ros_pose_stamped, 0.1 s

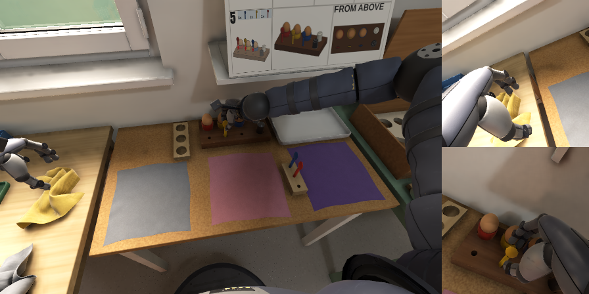R 619 -120 105, 11 22 -97, 99 -5 10, 30, tips 15 24 124, 24 69 125, 7 69 125, -10 41 66, -21 39 59. L 430 350 213, 3 -17 -98, -98 -17 0, 65, tips 15 -7 124, 24 -87 125, 6 -87 125, -10 -40 66, -21 -39 59. Base. Head -10 52. Camera 124 -13 609, 61 -11 -79, -17 -98 0
right_pose: {position: {x: 0.6187, y: -0.1205, z: 0.1045}, orientation: {x: -0.716, y: -0.687, z: -0.118, w: 0.040}}
right_gripper: {position: 0.0300}
right_thumb: {thumb_x: 0.0151, thumb_y: 0.0241, thumb_z: 0.1243}
right_index: {index_x: 0.0240, index_y: 0.0688, index_z: 0.1252}
right_middle: {middle_x: 0.0068, middle_y: 0.0693, middle_z: 0.1251}
right_ring: {ring_x: -0.0100, ring_y: 0.0407, ring_z: 0.0664}
right_little: {little_x: -0.0213, little_y: 0.0391, little_z: 0.0592}
left_pose: {position: {x: 0.4297, y: 0.3501, z: 0.2128}, orientation: {x: 0.763, y: -0.640, z: 0.068, w: 0.057}}
left_gripper: {position: 0.0653}
left_thumb: {thumb_x: 0.0152, thumb_y: -0.0066, thumb_z: 0.1244}
left_index: {index_x: 0.0235, index_y: -0.0869, index_z: 0.1253}
left_middle: {middle_x: 0.0059, middle_y: -0.0868, middle_z: 0.1253}
left_ring: {ring_x: -0.0098, ring_y: -0.0400, ring_z: 0.0658}
left_little: {little_x: -0.0210, little_y: -0.0387, little_z: 0.0593}
base: {forward: 0.0000, left: 0.0000, turn_left: 0.000}
head: {pan: -0.175, tilt: 0.908}

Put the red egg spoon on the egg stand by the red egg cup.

right_pose: {position: {x: 0.6182, y: -0.1206, z: 0.1113}, orientation: {x: -0.714, y: -0.687, z: -0.128, w: 0.034}}
right_thumb: {thumb_x: 0.0152, thumb_y: 0.0234, thumb_z: 0.1245}
right_index: {index_x: 0.0239, index_y: 0.0696, index_z: 0.1250}
right_middle: {middle_x: 0.0068, middle_y: 0.0694, middle_z: 0.1250}
right_little: {little_x: -0.0213, little_y: 0.0386, little_z: 0.0592}
left_pose: {position: {x: 0.4294, y: 0.3501, z: 0.2126}, orientation: {x: 0.763, y: -0.640, z: 0.068, w: 0.056}}
left_gripper: {position: 0.0656}
left_thumb: {thumb_x: 0.0153, thumb_y: -0.0059, thumb_z: 0.1247}
left_index: {index_x: 0.0235, index_y: -0.0866, index_z: 0.1252}
left_middle: {middle_x: 0.0059, middle_y: -0.0869, middle_z: 0.1254}
left_ring: {ring_x: -0.0099, ring_y: -0.0401, ring_z: 0.0658}
left_little: {little_x: -0.0207, little_y: -0.0387, little_z: 0.0593}
